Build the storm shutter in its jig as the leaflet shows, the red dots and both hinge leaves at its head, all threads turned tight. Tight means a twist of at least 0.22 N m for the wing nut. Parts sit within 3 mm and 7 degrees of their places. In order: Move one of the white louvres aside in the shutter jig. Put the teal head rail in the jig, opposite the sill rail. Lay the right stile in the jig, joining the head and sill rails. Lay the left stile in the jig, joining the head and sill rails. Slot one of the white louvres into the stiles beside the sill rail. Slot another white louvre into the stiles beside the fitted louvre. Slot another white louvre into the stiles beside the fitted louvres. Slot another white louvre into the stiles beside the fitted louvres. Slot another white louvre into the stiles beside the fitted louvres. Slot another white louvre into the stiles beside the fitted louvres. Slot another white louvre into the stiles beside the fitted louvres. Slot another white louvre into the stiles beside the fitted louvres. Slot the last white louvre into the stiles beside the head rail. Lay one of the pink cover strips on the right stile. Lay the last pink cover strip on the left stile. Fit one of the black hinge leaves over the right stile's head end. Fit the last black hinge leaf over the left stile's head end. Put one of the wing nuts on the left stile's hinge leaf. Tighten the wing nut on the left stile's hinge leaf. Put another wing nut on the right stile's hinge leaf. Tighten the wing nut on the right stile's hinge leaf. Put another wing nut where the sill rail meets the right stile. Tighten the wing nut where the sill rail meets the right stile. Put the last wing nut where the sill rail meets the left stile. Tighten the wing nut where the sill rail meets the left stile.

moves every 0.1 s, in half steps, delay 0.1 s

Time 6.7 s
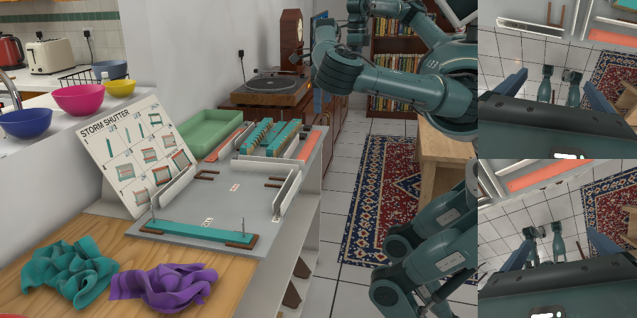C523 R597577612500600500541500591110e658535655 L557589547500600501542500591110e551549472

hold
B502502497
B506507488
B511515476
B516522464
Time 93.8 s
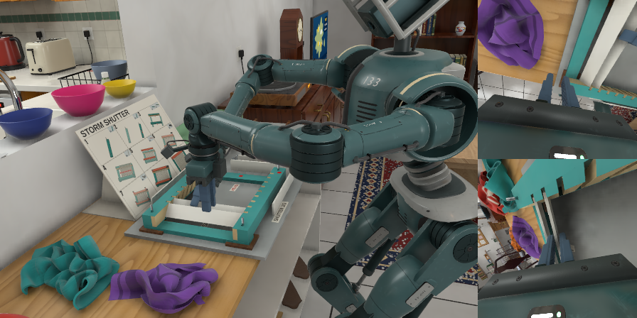C523 R461642503465569437524572566011e515568593 L477621462499600500532500595018e529568406

R504470540508516495500e519482535 L585468448501488498500
R489478545513528489500e512478519 L588466448499488497500
R473486549518544485504e500474496 L586466447499488497500
R461496553521556480500e491472476 L587468445501488498500
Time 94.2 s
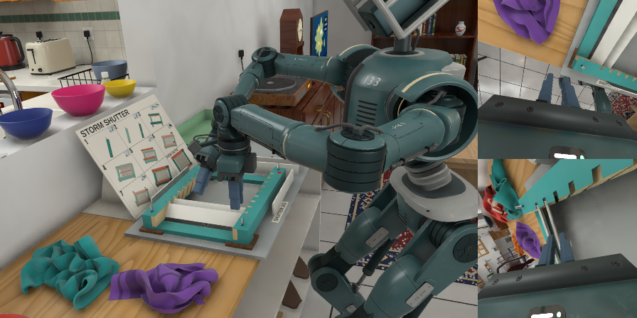C523 R462636511461574445534567566011e519563599 L494614451499600500524500597018e541565391

R456498553521562477500e485474463 L587466445501488498500
R458498554520564475500 L587466445499490497500
R462498556516564473500 L586468447498490499500
R463498554511562469500 L586468447500488500500
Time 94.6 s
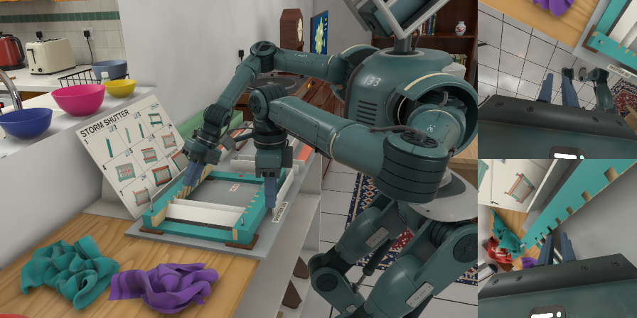C523 R453635523457587475570549552015e516558593 L512608439499600500516500599018e557564379

R465498551508562467500 L586466447501488498500
R466496549506564466500 L587466445501488498500
R465496547502562469500 L582468449501488498500
R466496545498562468500 L577470453501490498500
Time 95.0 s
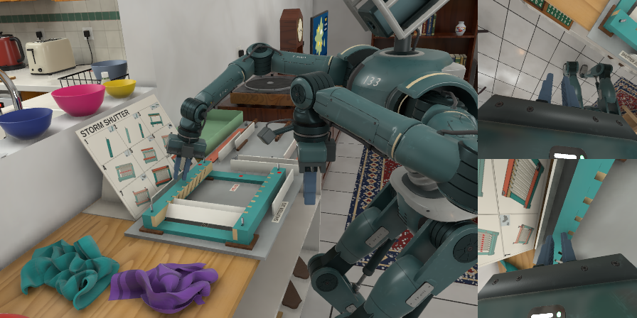C523 R445634534473596498595527515015e513559584 L531601428498600500507500600018e578565371

R471500541494558471500 L563476461499492497500
R475504534494548475500 L544484473499494497500
R480508525496534484500 L524490484
R487510513498520492500 L509496493
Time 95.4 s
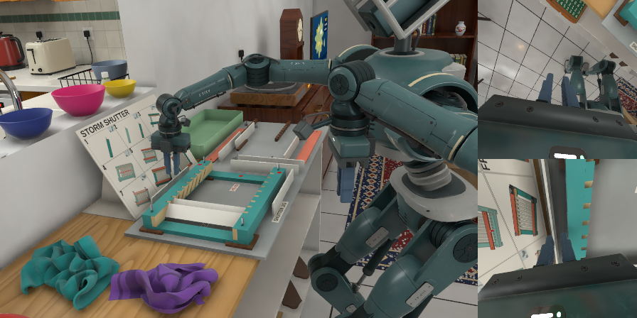C523 R439634542495600501597505474015e509566573 L544596419499600500501500600018e595567370

R494508506
R498504503500502500500
hold
hold
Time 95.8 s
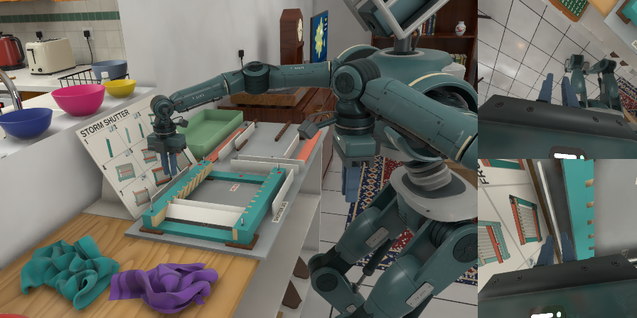C523 R438636544499600500594501466015e509569568 L545595418499600500501500600018e596567370

hold
R498504499
R498512499
R500522500
R500530500
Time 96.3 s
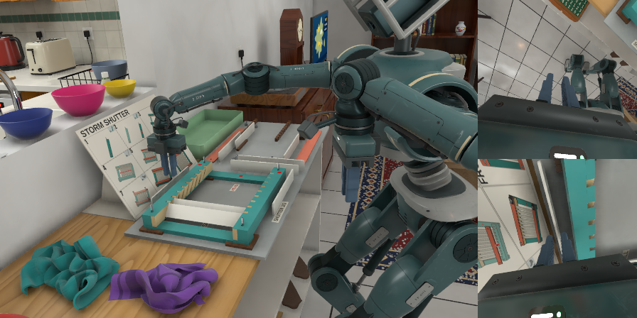C523 R438637544499600500594501466015e509570568 L545595418500600500501500600018e596567370

R500532500
R500532500
R497522501
R498516499
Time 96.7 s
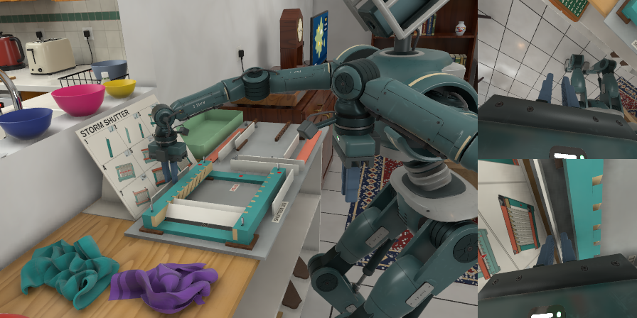C523 R437643544499600500594501466015e509574566 L545595418500600500501500600018e596567370

hold
hold
R500500500499500502485
hold
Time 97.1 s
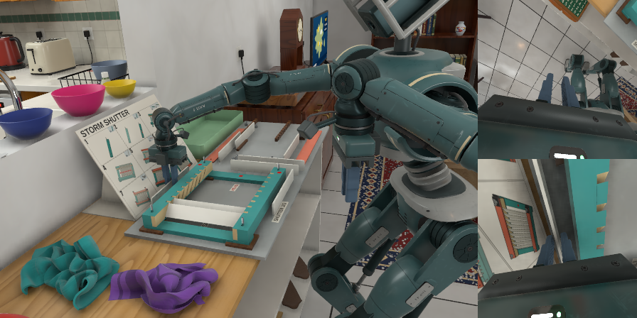C523 R437645543499600500594501466015e509576565 L545595418500600500501500600018e596567370

R501500503500500500500
hold
hold
hold
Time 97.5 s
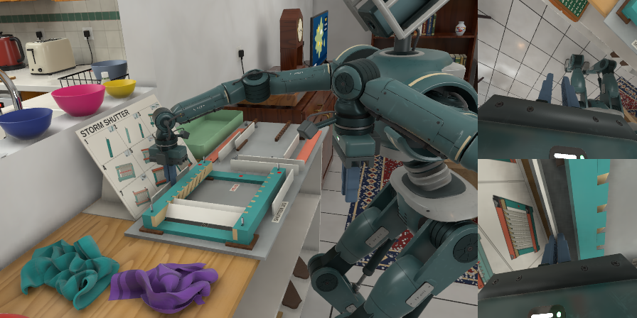C523 R437645544498600500594502466004e509575566 L545595418500600500501500600018e596567370

R500492500
R500482500
R500466500
R501456498500498500500
R506446494501492503500
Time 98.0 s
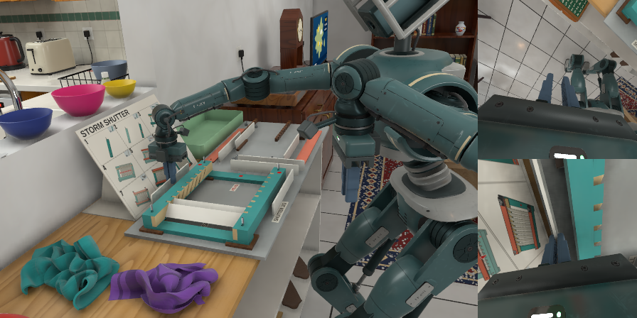C523 R437642544498600500594502466004e509573567 L545595418500600500501500600018e596567370

R513442489502482508500
R524436484504468516500e516426563
R535438477504454521500
R544444470502444527500
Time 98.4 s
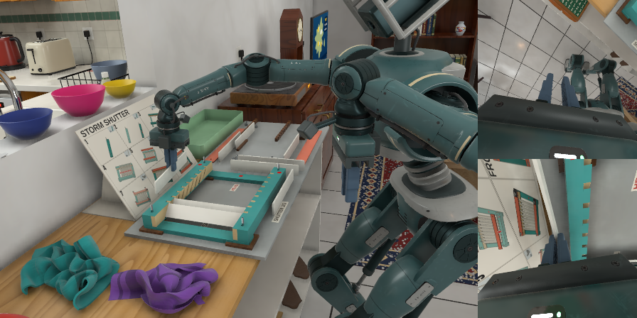C523 R440630542492600501597509479004e510562576 L545595418500600500501500600018e596567370

R548452463499440529500
R550466460494438529500
R552480456492436528500
R552492456490436529500
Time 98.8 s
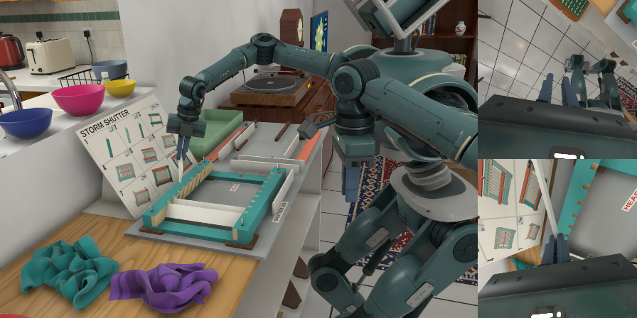C523 R450620535471596493593529520004e517550591 L545595418500600500501500600018e596568370

R553498455486436527500
R553508455483438525500
R555520456479438523500e524532549
R557536455476436521500
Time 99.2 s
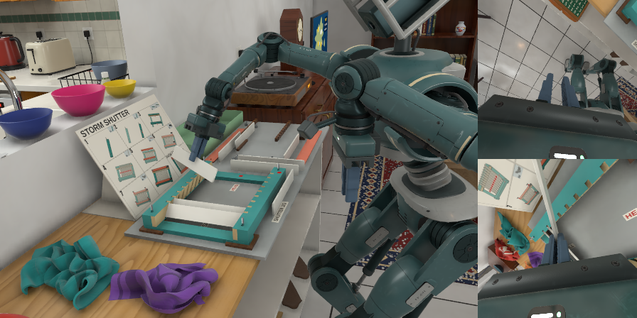C523 R461619526461587469567550555004e523553603 L545595418500600500501500600018e596567370

R556546457475440518500
R548550463478450513500
R537544473483462509500
R524534484488476504500
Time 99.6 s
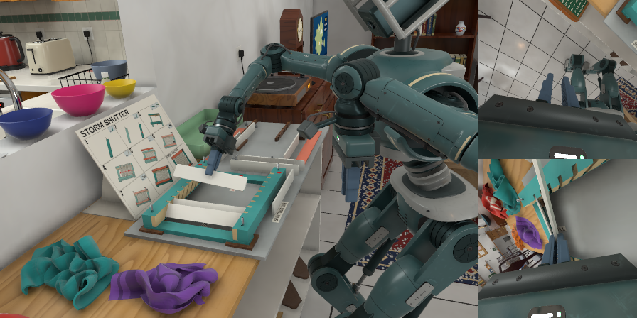C523 R472628517470574440533567567004e526563611 L545595418500600500501500600018e596567370

R511524493495488501500
R504512498
hold
hold
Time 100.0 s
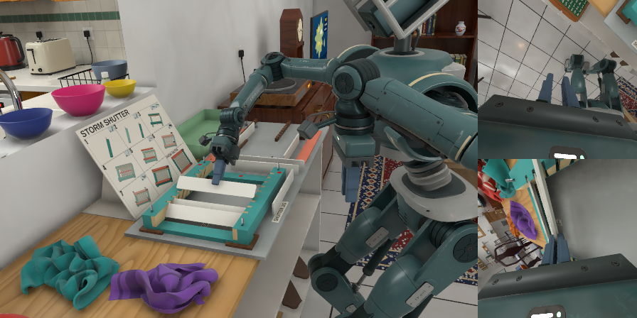C523 R476633514476570433524571566004e527570611 L545595418500600500501500600018e596567370

R500502500
R501504498
R501506498
R501508498
R498508499
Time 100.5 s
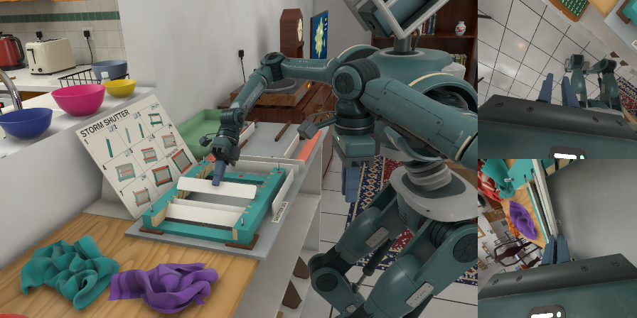C523 R476634514476570433524571566004e526570611 L545595418500600500501500600018e596567370

R499508497
R499508495
R497510493
R495512490
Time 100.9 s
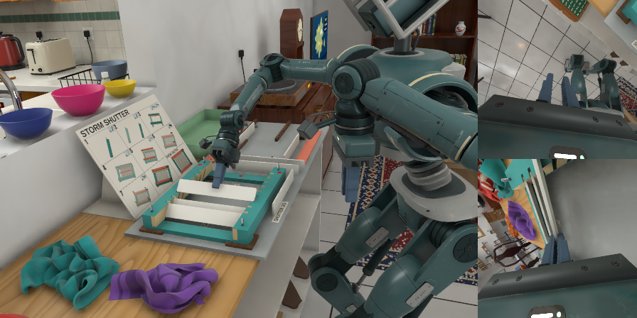C523 R476636513476570433524571566004e526571610 L545595418500600500501500600018e596567370

R495516485
R492518481
R494520480
R492520481
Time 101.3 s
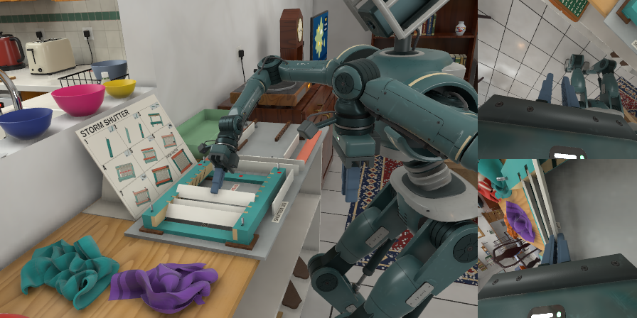C523 R474639510476571433524571566004e524572607 L545595418500600500501500600018e596567370

R494518483
R496514488
R496508491
R498504496
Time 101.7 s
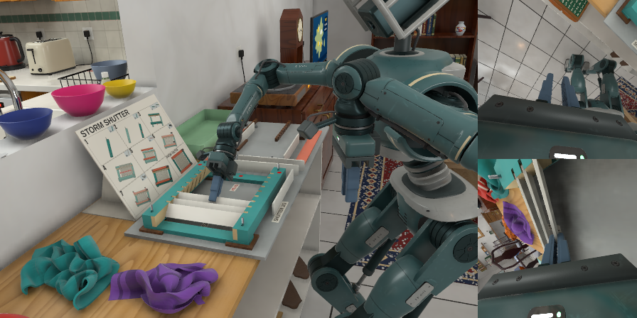C523 R473643507476571433524571566004e521574604 L545595418500600500501500600018e596567370

R498502499499500502500
hold
hold
R500502500502500501514
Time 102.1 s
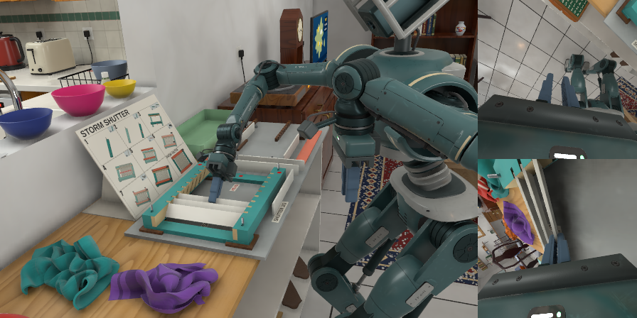C523 R473643506476570433524572566004e521575603 L545595418500600500501500600018e596567370

hold
hold
R497498501500500500500
hold
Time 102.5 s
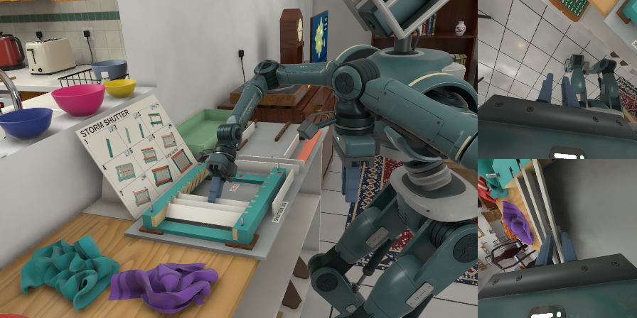C523 R473643506476570433524571566018e521575603 L545595418500600500501500600018e596567370

R501494505
R505490510
R512480519503496499500
R523472523505488499500
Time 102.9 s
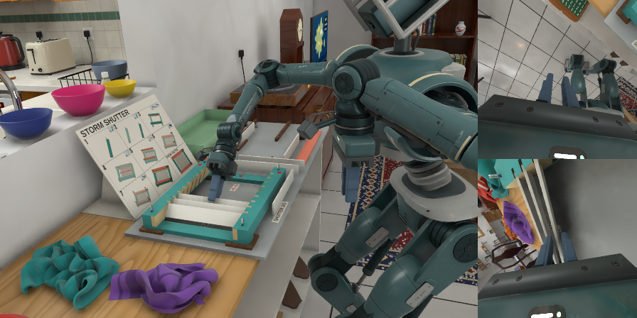C523 R473642507476570433524571566018e522574604 L545595418500600500501500600018e596567370

R538470523514474497500
R554472519521458496500
R566476514527446498500e498474496 Le500502500
R573480511530438497492e489468484
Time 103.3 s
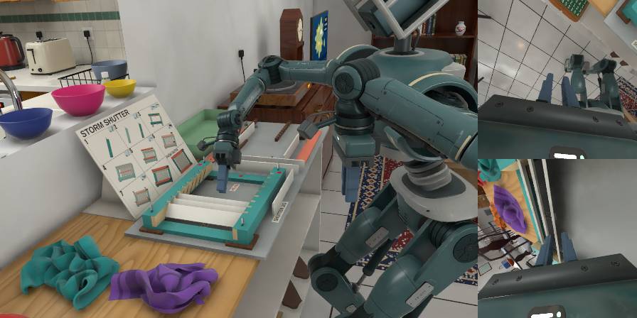C523 R481636512489577437512564576018e524571608 L545595418500600500501500600018e596567370

R574488512532436501500
R572494513532434505500
R572500513532434510500
R569502513531436514500
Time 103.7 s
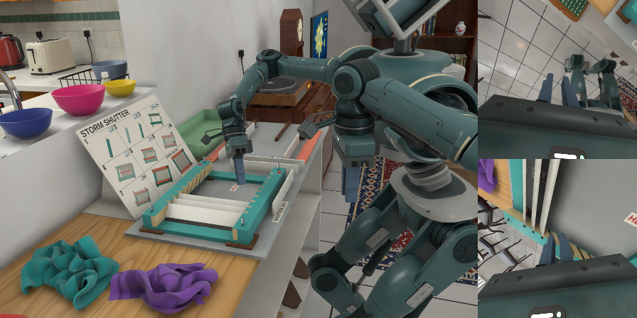C523 R496633515512589456474546585010e522565605 L545595418500600500501500600018e596568370

R566502514529436518500
R564502513526436518500e484468465
R560504513523438521500e487466464
R557504511521438524500
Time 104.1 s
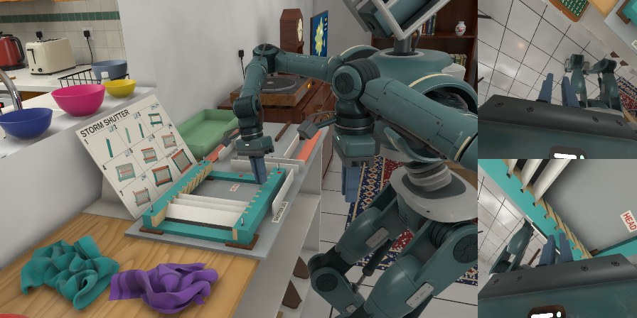C523 R511634518515597483432522570010e518560598 L545595418500600500501500600018e596568370

R550506509517446522500
R541508506510456518500
R526512504504474512500
R512512503501488505500
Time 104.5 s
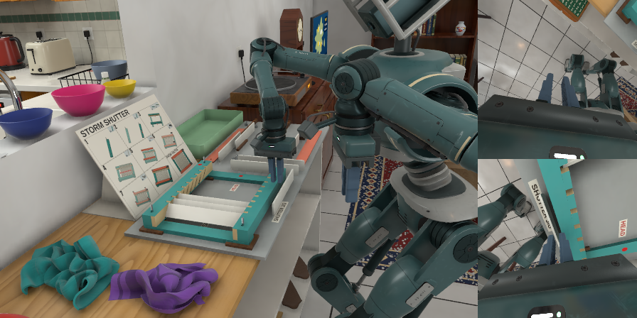C523 R521635520502600499408503540010e516555591 L545595418500600500501500600018e596568370

R504506500502496501500
hold
R498500499500500500500
hold
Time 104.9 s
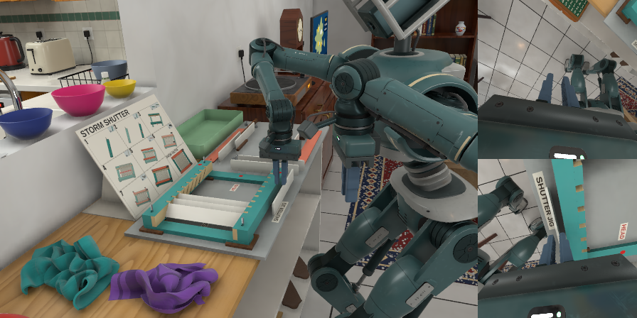C523 R523637520500600501406500534010e515555590 L545595418500600500501500600018e596568370

R500502500
R500506500
R500512500
R500520500
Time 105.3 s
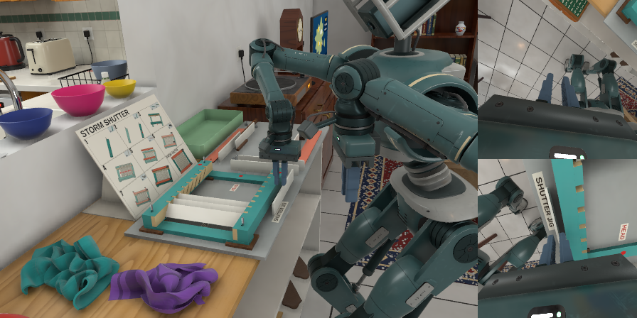C523 R523638520500600500406500534010e515555590 L545595418500600500501500600018e596568370

R500528500
R500532500
R500532500
R500524500
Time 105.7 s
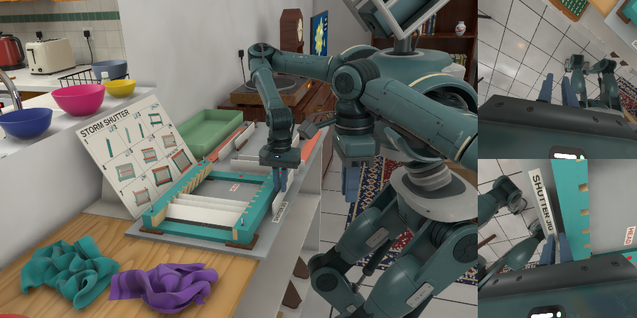C523 R522644520500600500406500534010e514559589 L545595418500600500501500600018e596568370

R500514500
hold
R500502500
R500500500500500500490
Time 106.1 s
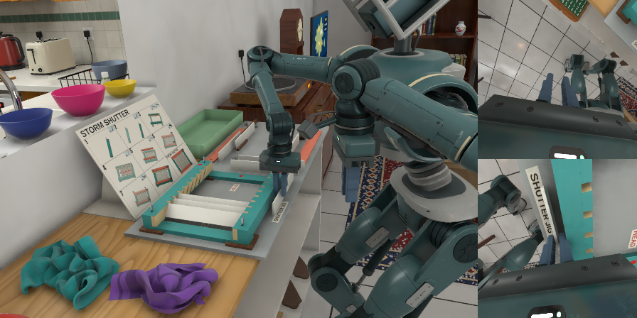C523 R522646520500600500406500534010e514561588 L545595418500600500501500600018e596568370

hold
hold
hold
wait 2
R500492500
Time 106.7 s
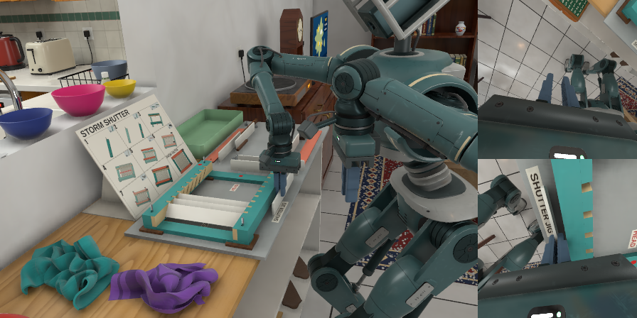C523 R522646520500600500406500534004e514561588 L545595418500600500501500600018e596568370

R500482500e502482504
R500464500
R499450502
R496440502499504497500
